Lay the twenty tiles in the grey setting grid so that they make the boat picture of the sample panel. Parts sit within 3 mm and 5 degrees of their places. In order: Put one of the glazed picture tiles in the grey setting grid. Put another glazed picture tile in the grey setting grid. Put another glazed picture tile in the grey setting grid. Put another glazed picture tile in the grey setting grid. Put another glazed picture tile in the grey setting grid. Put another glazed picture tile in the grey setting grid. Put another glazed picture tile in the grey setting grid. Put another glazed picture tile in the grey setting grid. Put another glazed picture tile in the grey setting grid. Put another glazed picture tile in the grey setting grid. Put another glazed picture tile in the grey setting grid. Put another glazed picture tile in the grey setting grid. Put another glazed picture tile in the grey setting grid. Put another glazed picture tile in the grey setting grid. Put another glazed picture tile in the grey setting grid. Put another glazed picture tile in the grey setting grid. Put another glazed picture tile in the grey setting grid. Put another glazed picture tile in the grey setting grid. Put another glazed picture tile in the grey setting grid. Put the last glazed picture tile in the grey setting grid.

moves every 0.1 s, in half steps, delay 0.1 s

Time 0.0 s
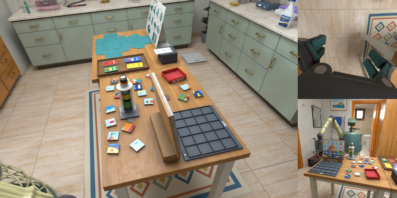C539 R456657285500600500508500600112e363522281

hold
R500498500
R500490500e500490500
R498480501e500480500
R498472501e500472500
R500466500e500466500
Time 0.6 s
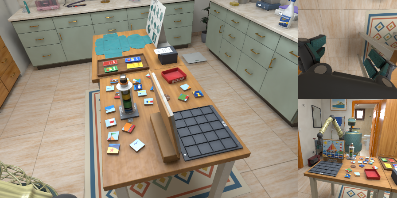C539 R456654285500600500508500600112e363519281

R500456500e498460501
R498448501e496456501
R498450501e496456501
R501458502e500460500
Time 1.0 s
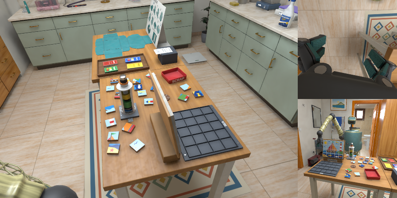C539 R456643285500600500508500600112e362509281

R503462501e503462501
R500460500e500460500
R500456500e500458500
R498460501e502458499
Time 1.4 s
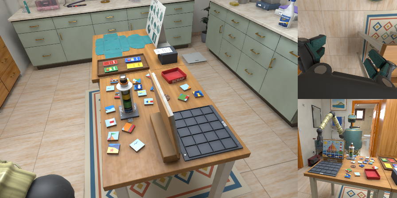C539 R456635285500600500508500600112e362501281

R500460500e502458499
R500456500e500458500
R500458500e500458500
R498456501e500458500
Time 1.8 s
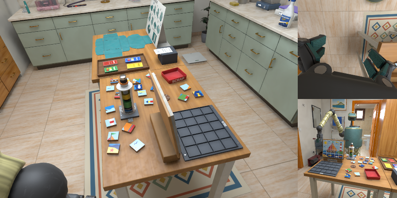C539 R456626285500600500508500600112e362491281

R500460500e500458500
R500458500e500460500
R500460500e500460500
R499458503e500460500
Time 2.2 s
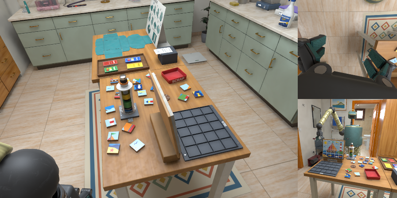C539 R456617285500600500508500600112e362482281

R499462503e501460502
R500460500e501460502
R500460500e500460500
R500458500e499460498
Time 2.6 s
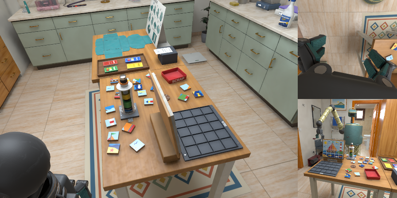C539 R456608285500600500508500600112e362474281

R500460500e500460500
R500458500e500458500
R498460501e500458500
R498458501e500458500
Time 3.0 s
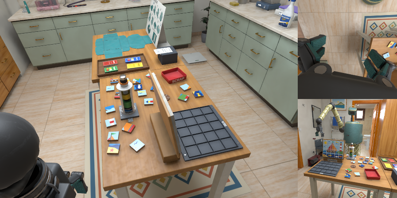C539 R456599285500600500508500600112e362465281

R500460500e503460501
R501468502e506462501
R501478502e507470500
R500486500e502484499
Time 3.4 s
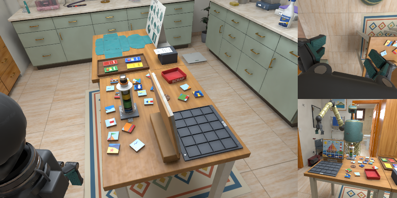C539 R456592285500600500508500600112e363457281

Re499494498
R498498501
hold
hold
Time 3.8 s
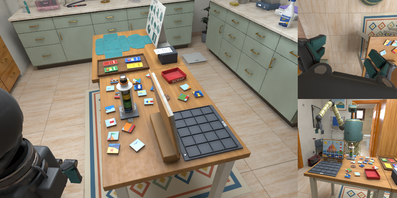C539 R456591285500600500508500600112e363456281

hold
B500500501
B502500507
B504500517
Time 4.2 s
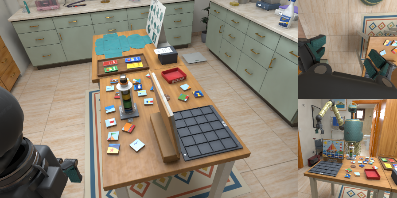C539 R456591286500600500507500600112e364456281

B506500528
B508500538
R501500504 B510500547
B512501556
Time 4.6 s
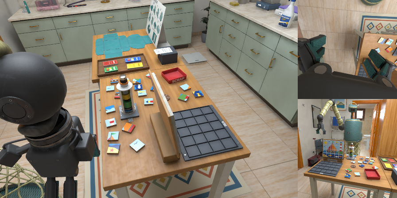C539 R468591311500600500494500600112e374456291

R502500503 B514501563
B516501569
R499498503 B517501574
R499498503 B517501577
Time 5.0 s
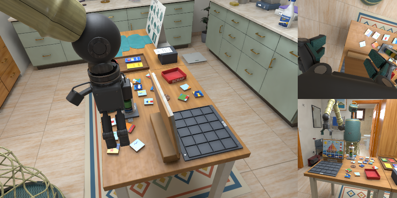C539 R479591348500600500476500597112e392456314

B518501578
B518501580
B518501580
R498500501 B517501577
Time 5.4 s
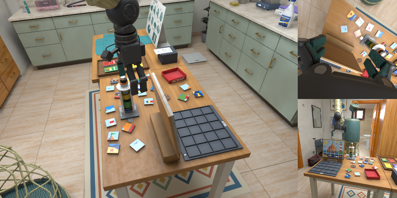C539 R483591396500600500453500588112e406456343

B516501573
B515501566
B514501559
B512501551
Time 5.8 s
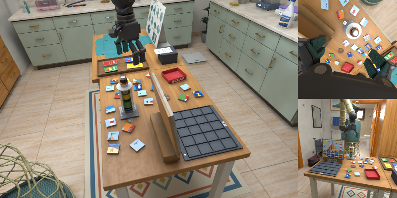C539 R476591438500600500436500577112e412456370

B510501544
R499498498 B507501533
R499498496 B505501523
B503500512
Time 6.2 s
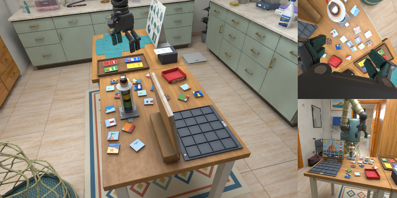C539 R469591459500600500428500570112e413456385

R501498494
hold
hold
hold
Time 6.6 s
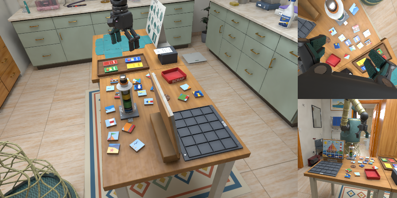C539 R469591459500600500428500569112e413456385

hold
R509498492500496500500
R517498479500492500500
R534496461500484500500
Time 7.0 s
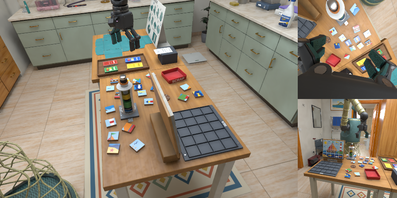C539 R471590457500600500426500567112e415456383

R552494444500476500500
R568490429500464500500
R577490421500454500500
R581492416500448500500
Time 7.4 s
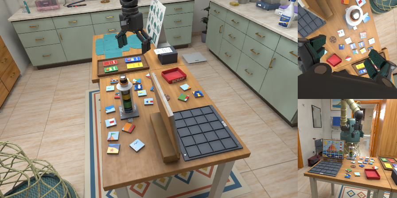C539 R487589440500600500409500541112e426457368

R581494416500442500500
R580496417500440500500
R579498415499440498500
R582496413499440498500
